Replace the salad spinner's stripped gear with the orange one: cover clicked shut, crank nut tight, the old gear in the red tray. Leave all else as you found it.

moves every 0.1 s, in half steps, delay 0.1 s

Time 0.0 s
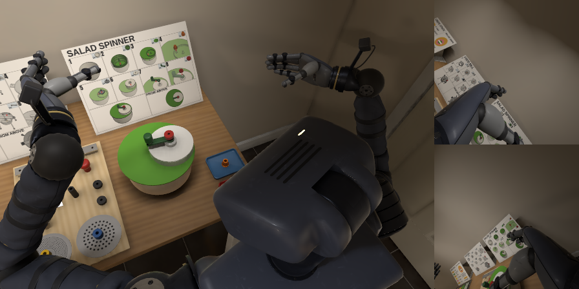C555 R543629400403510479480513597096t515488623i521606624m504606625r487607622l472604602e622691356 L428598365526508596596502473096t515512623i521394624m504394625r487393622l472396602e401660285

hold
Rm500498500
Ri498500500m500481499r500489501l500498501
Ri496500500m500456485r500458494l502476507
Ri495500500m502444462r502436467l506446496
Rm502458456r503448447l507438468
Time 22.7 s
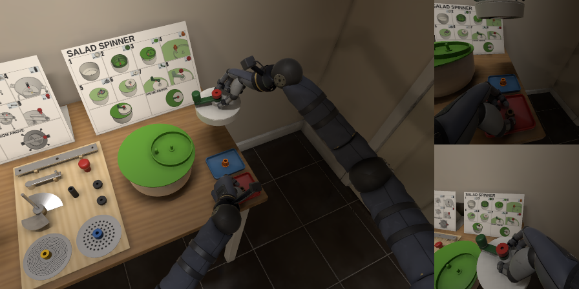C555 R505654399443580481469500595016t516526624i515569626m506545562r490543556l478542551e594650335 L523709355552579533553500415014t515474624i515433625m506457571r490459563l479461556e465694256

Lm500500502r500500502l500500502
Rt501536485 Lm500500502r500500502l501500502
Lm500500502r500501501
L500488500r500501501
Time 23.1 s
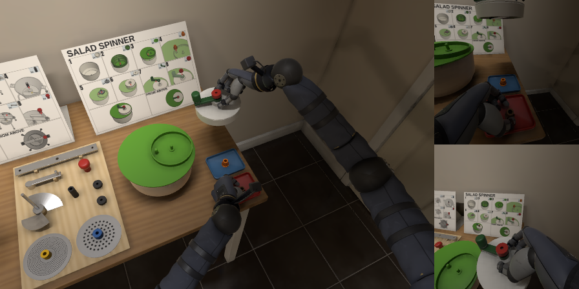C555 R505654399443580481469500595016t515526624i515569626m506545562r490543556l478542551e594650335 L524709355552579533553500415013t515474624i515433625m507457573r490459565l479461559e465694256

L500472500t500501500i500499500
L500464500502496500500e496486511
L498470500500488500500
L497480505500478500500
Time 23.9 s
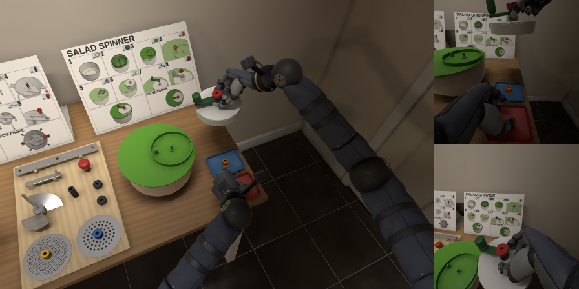C555 R505654399443580481469500595016t514526624i515569626m506545562r490543556l478542551e594650335 L521700359543579544572500430015t515474624i515432625m507457574r490460566l479461559e472692261

L483496531500464500500
L481498533500466500500e534484531
L482500535500466500500e529474534
L481500533500466500500e525468535
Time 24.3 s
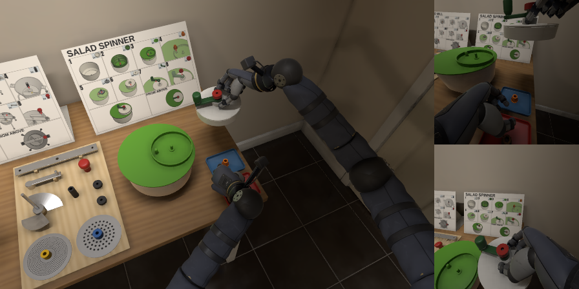C555 R505654399443580481469500595016t514526624i515569626m506545562r490543556l478542551e594650335 L516700367529579555589499454015t515474624i515432625m507457574r490460566l479461559e479689268

L483500531500466502500e523462538
L486500526500470502500e518460535
L490498519500476500500e513462530
L494498510500484500500e509474519
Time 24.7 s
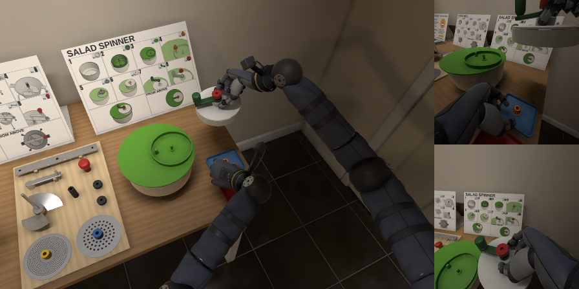C555 R505654399443580481469500595016t514526624i515569626m506545562r490543556l478542551e594650335 L513700373516579560597500474015t515474624i515432625m507457574r490460566l479461559e483681275

hold
L500500500
Rt505536485
hold
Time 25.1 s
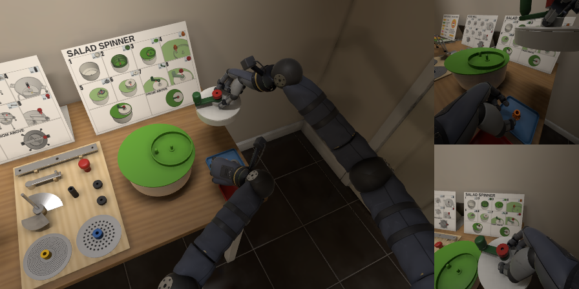C555 R505654399443580481469500595016t514526624i515569626m506545562r490543556l478542551e594650335 L512700373514579560597500477015t515474624i515432625m507457574r490460566l479461559e483680276

L500508508e499492504
L497524521t500499500e501482512
L496530528498500500500i500501500e503478514
L497528523e505478513
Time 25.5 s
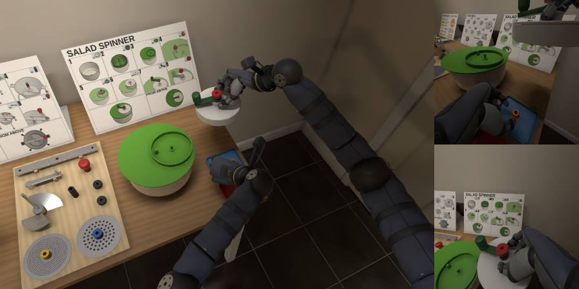C555 R505654399443580481469500595016t515526624i515569626m506545562r490543556l478542551e594650335 L512703376514579560597500477015t515474624i515432625m507457574r490460566l479461559e484677277

L502524518e507482511
L503522514e506486509
L502516510
hold
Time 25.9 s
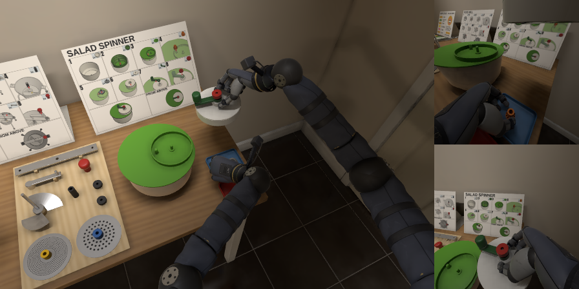C555 R505654399443580481469500595016t515526624i515569626m506545562r490543556l478542551e594650335 L512709381514579559597500477014t515474624i515433625m507457574r490460566l479461559e485674279

hold
hold
Lt500496500i500505500
hold
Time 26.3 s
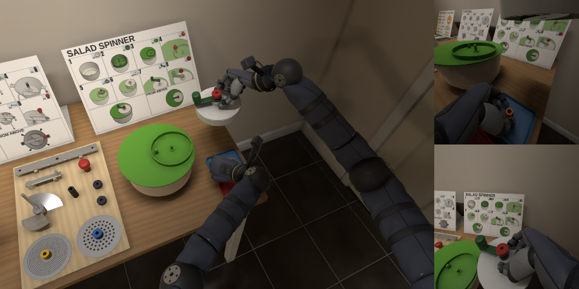C555 R505654399443580481469500595016t515526624i515569626m506545562r490543556l478542551e594650335 L512709381514579559597500477013t515473624i515433625m507457574r490460566l479461559e485674279

Lt500496500i500505500
Lt500496500i501505500
Li501505500
Lt500496500i501505500
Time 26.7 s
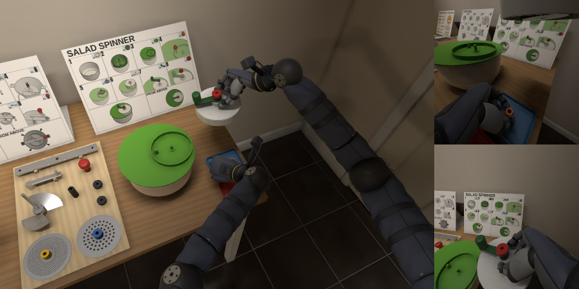C555 R505654399443580481469500595016t515526624i515569626m506545562r490543556l478542551e594650335 L512709381514579559597500477006t515469624i516439626m507457574r490460566l479461559e485674279

Lt500498499i500503499
Lt501492497i501508497m500500498r500500498l500499499
Lt501487496i502513495m500500497r500500497l500500497
Lt501486495l501500497
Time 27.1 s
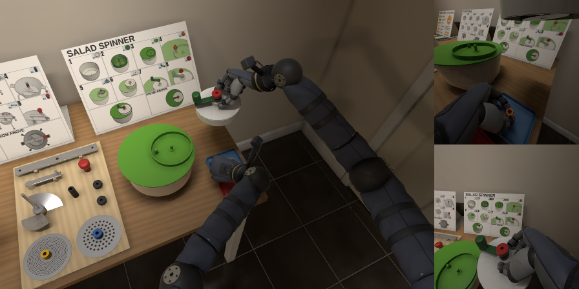C555 R505654399443580481469500595016t515526624i515569626m506545562r490543556l478542551e594650335 L512709381514579559597500477004t516468624i516441625m507457573r490460565l479461559e485674279

Lt501486496i502512496m500500497r500500497l501500497
Lm500500497r500500497
Li502513495m500500497l500500498
Lm500500497r500500497l500500498
